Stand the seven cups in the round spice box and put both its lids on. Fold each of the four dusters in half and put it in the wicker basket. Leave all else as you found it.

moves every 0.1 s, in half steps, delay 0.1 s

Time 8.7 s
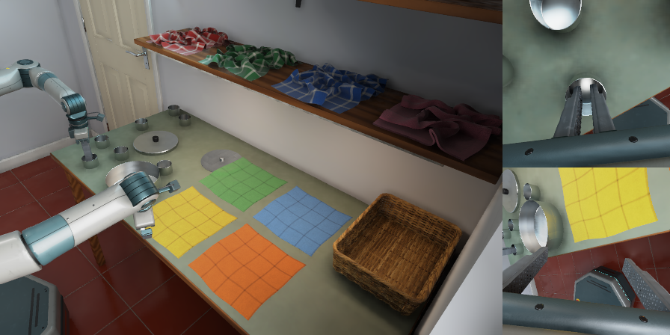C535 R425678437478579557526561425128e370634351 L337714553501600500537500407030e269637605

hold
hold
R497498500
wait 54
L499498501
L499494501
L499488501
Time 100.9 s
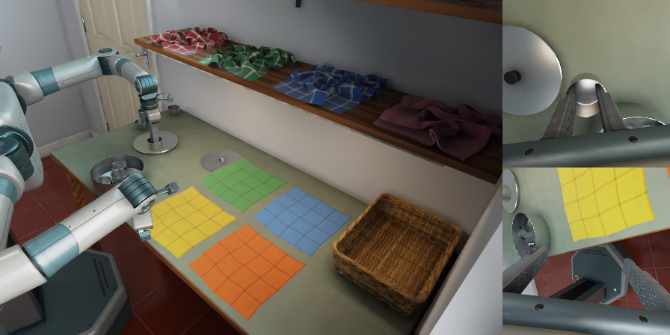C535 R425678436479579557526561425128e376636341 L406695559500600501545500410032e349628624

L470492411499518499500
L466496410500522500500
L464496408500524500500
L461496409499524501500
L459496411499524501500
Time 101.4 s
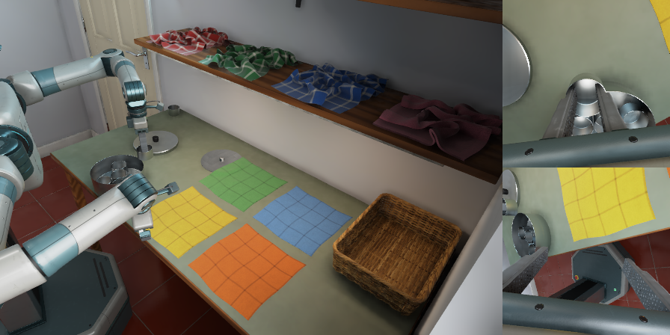C535 R425678436479579557526561425128e376636341 L400693539500600500532500405032e358626615

L459496417499524501500
L462496428500520500500
L469498442499516499500
L475498459499512499500
L483498477
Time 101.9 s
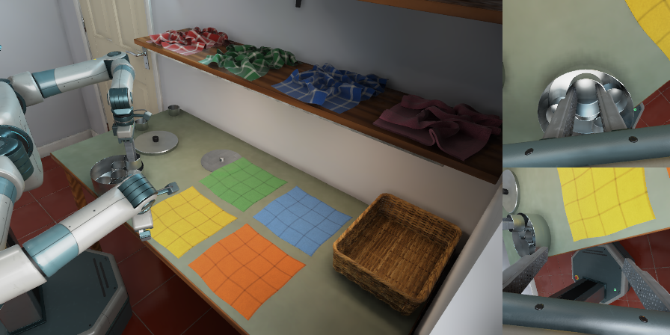C535 R425678436479579557526561425128e376636341 L393693524500600500518500402032e366625604

hold
hold
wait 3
L500498500
hold
hold
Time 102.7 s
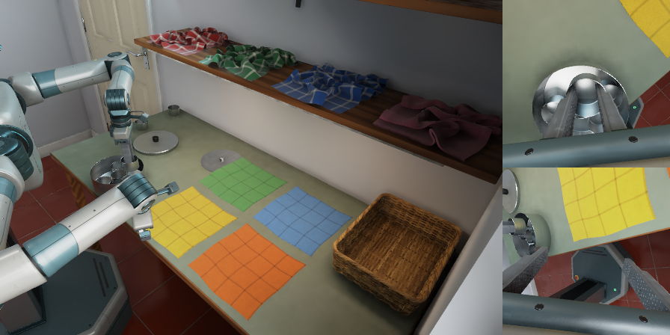C535 R425678436479579557526561425128e376636341 L391693521500600500515500401032e367625603

L499500501
hold
hold
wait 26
L496502502
L496508502
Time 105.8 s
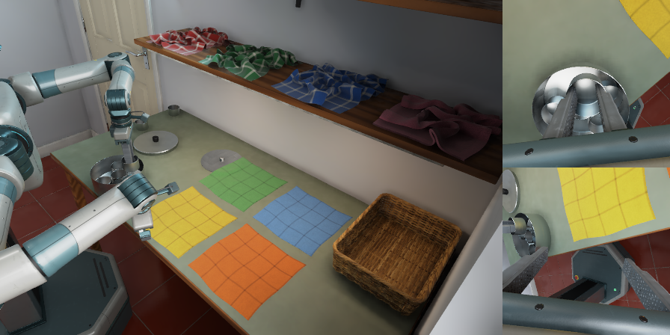C535 R425678436479579557526561425128e376636341 L391693521500600500515500401032e367625602

L497514503
L499520504
L499522504
L500524503500500500500
L501524501
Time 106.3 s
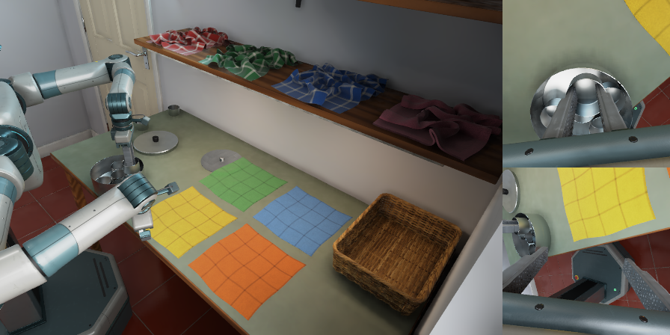C535 R425678436479579557526561425128e376636341 L391697521500600500515500401032e367628603

L504526498
L503526500
L501524499
L497524500
L497524500
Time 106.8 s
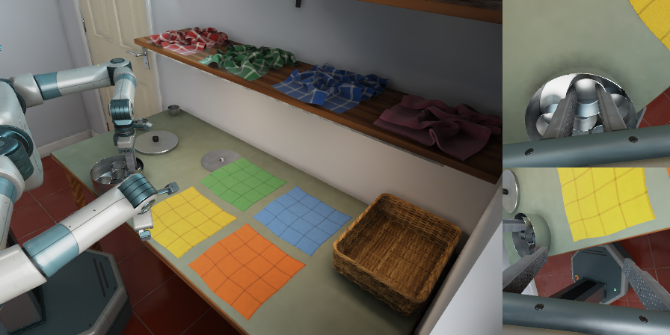C535 R425678436479579557526561425128e376636341 L392702521500600500515500401032e367632603

L497526500
L497526500
L497524497
L497522497
L497522494
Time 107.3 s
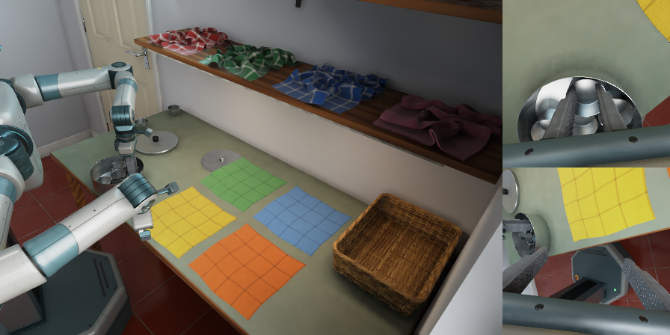C535 R425678436479579557526561425128e376636341 L392709521500600500515500401032e367635602

L497520497
L497516497
L497510500
hold
hold
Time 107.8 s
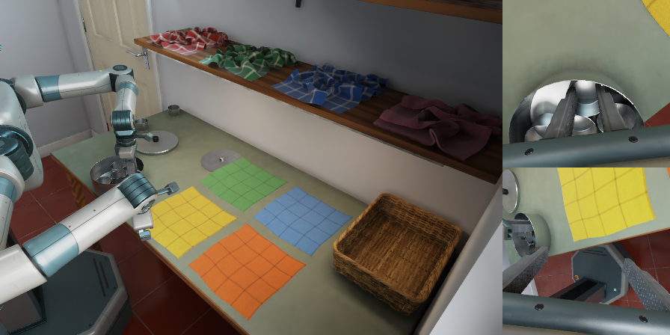C535 R425678436479579557526561425128e376636341 L392713520500600500515500401032e368638602

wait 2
L499498501500500500496
Le501492499
L499498501500500500496
hold
L497498500500500500496
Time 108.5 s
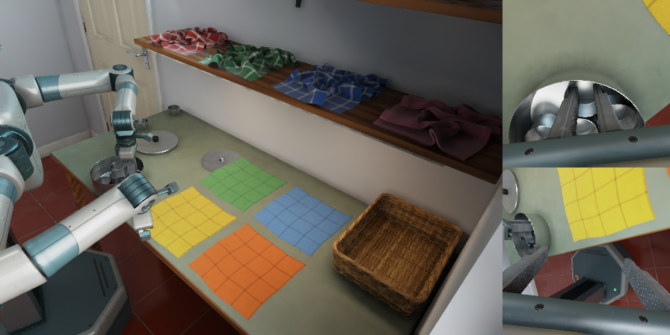C535 R425678436479579557526561425128e376636341 L392713521500600500515500401025e368638602

hold
L497500500500500500496
hold
L497500500500500500495
hold
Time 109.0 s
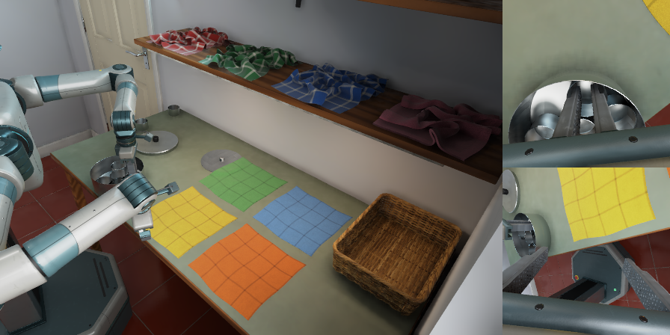C535 R425678436479579557526561425128e376636341 L392713521500600500515500401017e368638602

hold
hold
L499498499500500500508
L498498496500500500515
L497498494
L497498494500500497503
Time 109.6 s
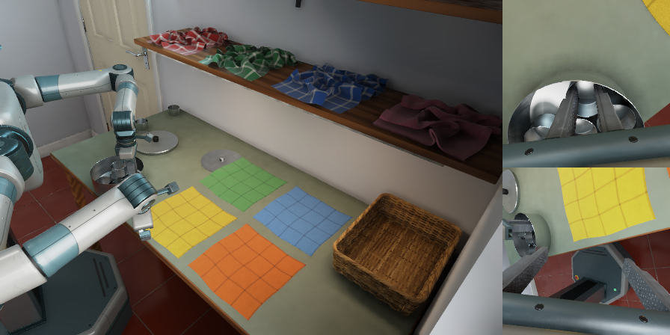C535 R425678436479579557526561425128e376636341 L392713520499600500515500401027e368638601

L496498496
L497498497500500500504
L497498500500500500500
L497498500500500500496
hold
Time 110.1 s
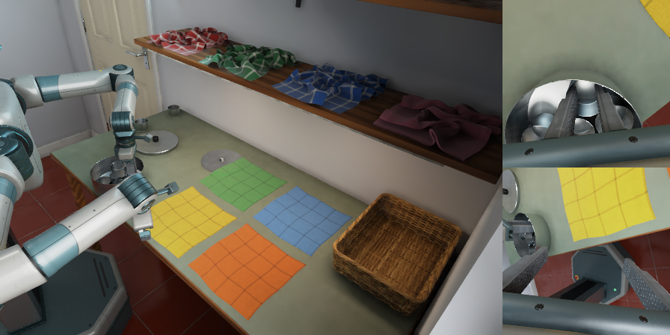C535 R425678436479579557526561425128e376636341 L392713519500600500515500401030e369638601

hold
L499498501500500500496
hold
L499498501500500500496
hold
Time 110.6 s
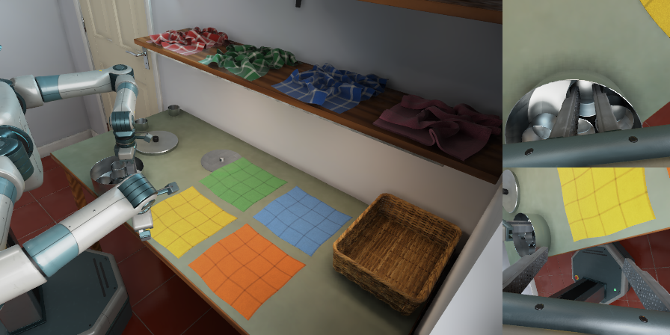C535 R425678436479579557526561425128e376636341 L392713519500600500515500401022e369638601

L497498500500500500496
hold
hold
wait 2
L497476500
L497452500
